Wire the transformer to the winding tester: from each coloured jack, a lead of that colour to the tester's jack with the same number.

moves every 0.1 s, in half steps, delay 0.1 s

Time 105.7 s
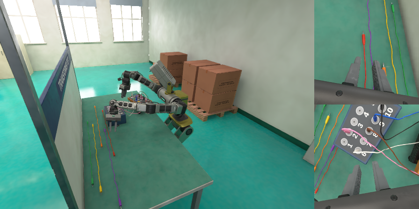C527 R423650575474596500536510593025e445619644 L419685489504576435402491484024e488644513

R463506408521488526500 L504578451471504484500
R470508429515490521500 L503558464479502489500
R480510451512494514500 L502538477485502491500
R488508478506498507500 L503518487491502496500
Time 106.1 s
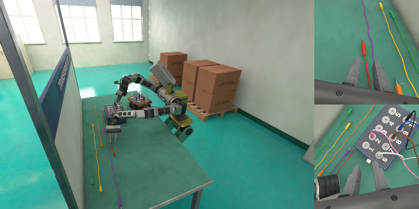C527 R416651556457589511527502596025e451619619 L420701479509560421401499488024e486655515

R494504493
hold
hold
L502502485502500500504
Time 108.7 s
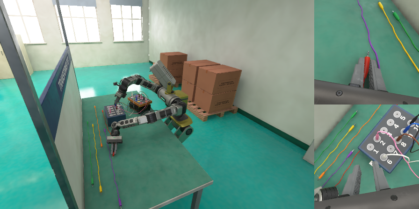C527 R414652553454588513526500596025e453620615 L424712462505557418400500494011e490660507

L580464490505492503500
L610482487504488501500
L626496485504484501500
L631500486504484501500e590476432
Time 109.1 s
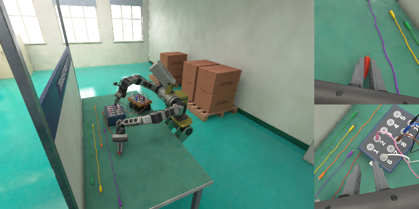C527 R414652553454588513526500596025e453620615 L439706460508559420401499489011e502652493

L631502486504484501500e593478442
L631502486504484501500
L630502484504484499500
R503500497500500502500 L630502484504484499500
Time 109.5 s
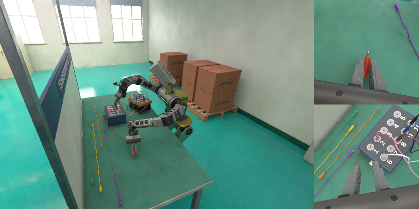C527 R414652553454588513526500596025e453620615 L463707458515561422402498480011e522648479

R517502477501498504500 L631502486504484499500
R535504452502496508500 L631502486502484500500
R554510427501494512500e543502440 L630502484502484500500
R567518411501492514500e558506426 L631502486502484500500
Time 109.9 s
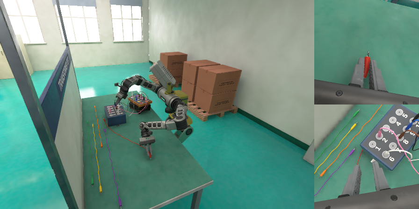C527 R418652548451586513525500597025e455621611 L494707454524563426405499468011e546650473

R567536411502492518500 L629502487502484500500
R559562421503492520500 L627502487502486500500
R538590447503490520500 L627504487500486500500
R520610472502490518500 L629502487500484498500
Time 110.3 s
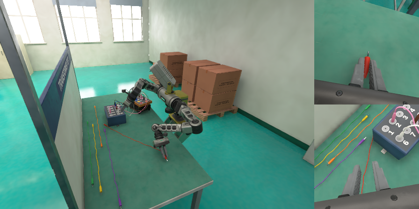C527 R430658532442580512520501598025e467625596 L518708452531565430409499459011e573657474

R503620495502492518500e480538495 L628502485500484498500e619538563
R496622507504492516500e481538497 L626502485500486498500
R495616512503494514500 L620500487500486498500
R494604510503494512500e478558495 L609500489500486498500
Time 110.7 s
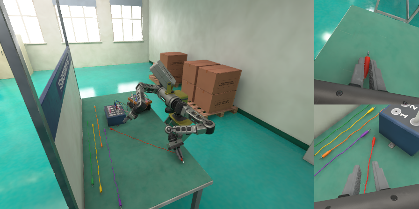C527 R433685527429570509513500599025e464633593 L549708448539565434414500449011e599666488

R496580507502496510500e483554496 L584502491500490498500
R496556507501498506500e487542497 L558502494500494498500
R497528503501498504500e492522502 L530500497
L510500500500498500500
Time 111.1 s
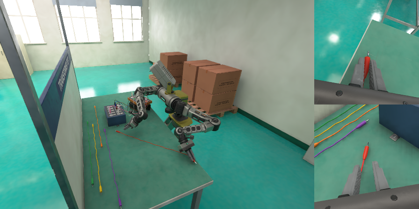C527 R432702529424565508510500599025e460644592 L566708447544564437418500443011e612669501

R500500500
hold
R498500500500500500504
R486502501
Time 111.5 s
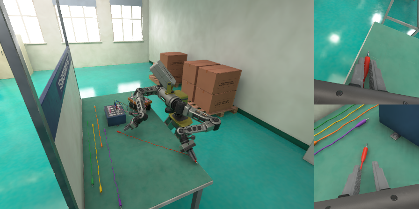C527 R432704529424564508510500600025e460645592 L569708447545564438419500442011e613669502

R469506501
R455508501e484520510
R447512501500502500500e483530508
R447518501
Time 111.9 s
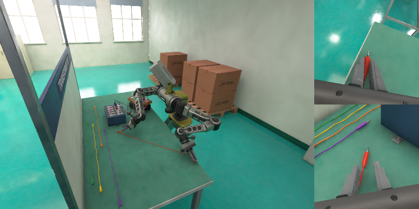C527 R428705530423564508510499600029e458647593 L569708447545564438419500442011e613669502

R455522501
R474524502
R492524500
R500520500
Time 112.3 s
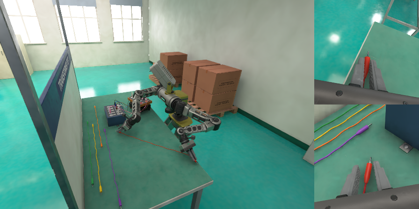C527 R417709530424564509511499599029e456652594 L569708447545564438419500442011e613669502

R502514500
hold
hold
R500504500500500498472
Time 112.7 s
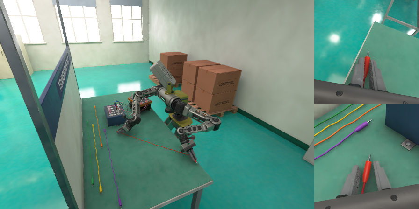C527 R417712530423564508511500599029e457654593 L569708447545564438419500442011e613669502

hold
hold
hold
hold
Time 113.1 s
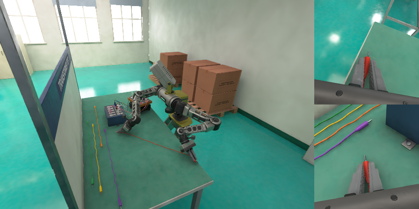C527 R417712530424564508510500599011e456654594 L569708447545564438419500442011e613669502

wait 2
R508476498499500496500 L491474504500500502500
R514448497499500494500 L482446511505500505500e498482490
R508426508496502491500 L475432525514502515500e496472493
R499426523495502489500 L472432536522504523500e502470500
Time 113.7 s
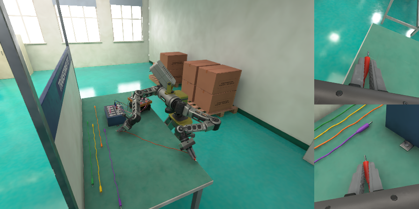C527 R419707529425566507510501599010e456651594 L567703448544566439419500442011e612667501

R489434530495502487500 L473440540523504527500e503476503
R489448532497502488500 L473450540523504527500e503480503
R489454532497502488500 L475456539525504527500e505478505
R487456532495500489500 L475456539526504529500e505476505
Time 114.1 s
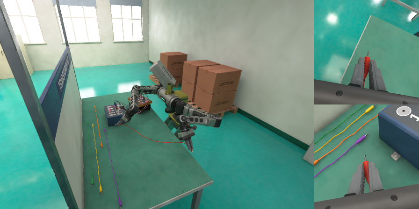C527 R417693535431572506512503599010e451641602 L561690456528582450418494444011e613662501

R487456530495500489500 L475456539526504529500
R487456530496502491500 L475456541526504529500
R487456532496502491500 L475458539524504529500
R487456532495502489500 L473458540524504529500
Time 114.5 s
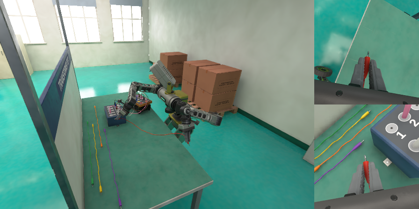C527 R415684541437578504513505599010e447636611 L556680464508594466418487444011e613660501

R487456532497502488500e491490521 L473456540526504529500e523430535
R489456530497502488500e494478532 L475456539526504529500e530414552
R489456532495502489500 L472450544526504529500e520432538
R487454532495502489500 L471450542524504531500e510468522
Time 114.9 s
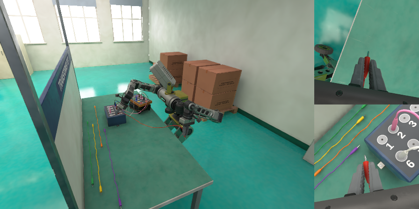C527 R412674548444583503515507599010e445632619 L550672472488598483420480444011e616652506

R487458530498502490500 L475458539524504529500e508488517
R487456530496502491500 L477456539524504529500e504496509
R487456532495500489500 L475456539524504529500
R487456532497500488500 L475456539524504529500
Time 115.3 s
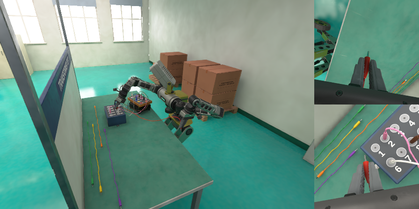C527 R410665555450587500516509598010e444628625 L545661481467594501423473442011e617648509

R489456532497502488500 L475456539524504529500
R489454532498502490500 L475456539524504529500
R488452534495502489500 L471456542524504531500
R489450538495502487500 L469456543524504531500e495528487
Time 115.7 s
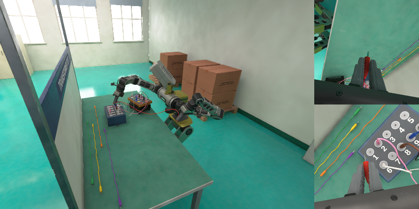C527 R407655562458591498518510598010e443625631 L539652490447583517428467439011e617651508

R494446543494504485500 L464454546524506529500e494526485
R501444547494504483500 L459452549524506529500
R512442557491504480500e507478535 L445450561525504527500
R525440568489504474500e513468552 L429450569523504525500e471516460
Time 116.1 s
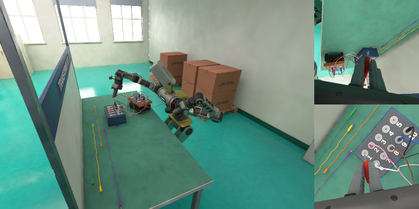C527 R406644570468595495521512597010e444622636 L532642500432565533433463435011e616655506

R547446573486504470500e519462569 L414456575519504520500e454506441
R563456571486504470500e522466581 L405464573514504513500e442486434
R562472559488504476500e516482572 L411478563507504504500
R554484542491504482500e514490558 L420488551501502498500
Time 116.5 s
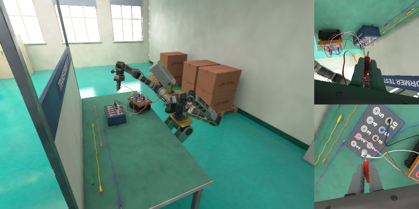C527 R415632585487598486527517595010e448615650 L514633515425550543437463432011e607655495

R547494532494504483500e514494546 L428494541498502492500
R534496520495502489500e510496531 L437496536498502492500e344520413
R517498510499500494500 L444498530499500494500e346524435
R510500506499500496500 L448496530499500494500e368502465
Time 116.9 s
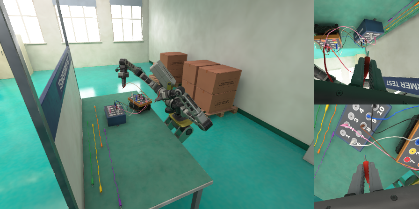C527 R425630593497598480531519593010e450613660 L499631525428553544434466433011e582655477

R510500506 L448498530499500494500e392492481
R512500507497500497500 L432496542496500491500
R517498510497500495500 L408496554495500487500
R517498512497502495500 L392496564494502485500
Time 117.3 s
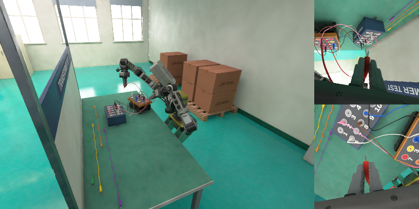C527 R428629594500598480532520593010e451614662 L486630532431558543432468434011e554653472

R517498512499502494500 L391496566495502487500
R519498512499500494500 L392496564495502487500
R519498512497500495500 L392496562497502486500
R519498512497502495500 L390498564497502486500
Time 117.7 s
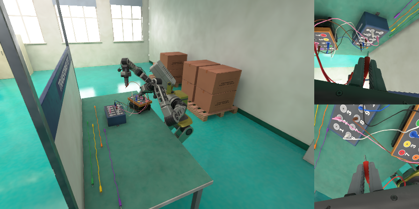C527 R432629597504597478533520592010e451615666 L463629545438567541428473436011e524644480

R519498512496502493500 L390496564495502487500
R522498513498500492500 L392496562495502487500
R525498517498500492500 L392496562497502486500
R548500529494502485500e511510543 L391502560497502486500
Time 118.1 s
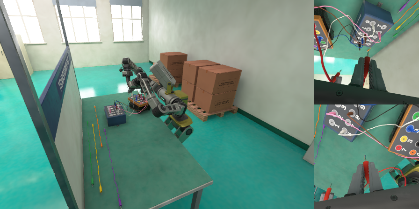C527 R436629599508597475535521591010e451616669 L440628559447575539424479438011e503636496

R576504547490504476500e515522568 L395508559497504486500
R588518556490504467500e515538579 L405526557499504488500
R583536553493502463500e508556572 L415548548501504487500
R563560538496500460500 L432576533505504488500
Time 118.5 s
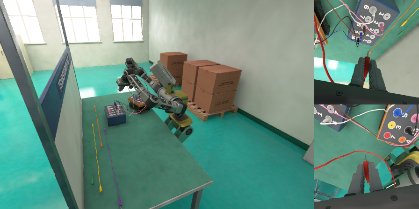C527 R450630608522593469540520589010e454621682 L419631572457582538421486440011e491629519

R541580525501500461500 L456602521508504490500
R524596513505498464500 L474620511510504491500
R512604507506496468500 L486626503510504491500
R505606505506498474500e499546519 L494622501509502494500e495576462
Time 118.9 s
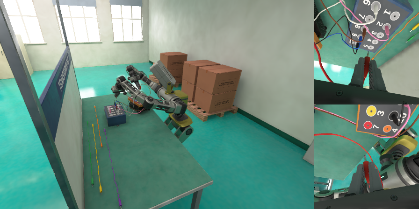C527 R460646614546583469544508589010e453634692 L408651578464583542419495442011e484640526

R503606503504500484500e503540520 L498614500505502497500
R502592501502500493500e504532517 L500592500
R500570500 L500568500
R500540500 L500540500
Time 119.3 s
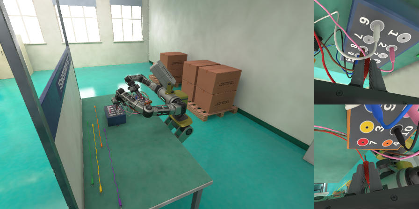C527 R461668615558577472544500590010e453643696 L407675578468582546418500443011e484654519

hold
L500502498
hold
R498500500
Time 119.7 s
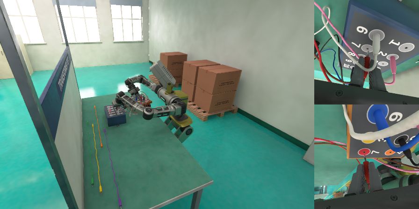C527 R461673615558577472544499590010e453645696 L407680578468582546418500443011e484658518

hold
R500500500
hold
hold
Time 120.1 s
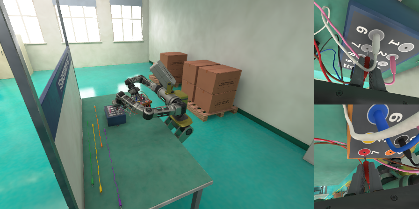C527 R461673615558577472544500590010e453645696 L407680578468582546418500443011e484658518

R500502500 L504500501
R502504500 L506500500
R502506500 L504504499
R500506500 L502506500
